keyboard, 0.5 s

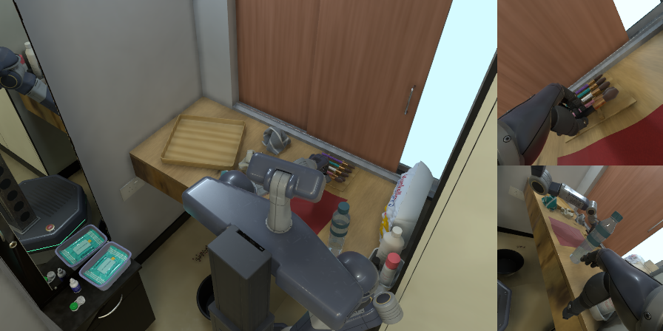R 325 1332 743, -6 95 30, -19 -31 93, 96, tips 15 -12 123, 21 106 124, 4 106 125, -13 107 122, -28 104 102. L 298 1389 1304, 19 95 25, -57 31 -76, 10, tips 15 -34 124, 21 -60 126, 4 -59 125, -13 -57 121, -28 -55 109. Base. Camera 2235, -1 72 70, 100 1 0

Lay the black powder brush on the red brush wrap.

L> a39 r13 s51 k2 j2 x10
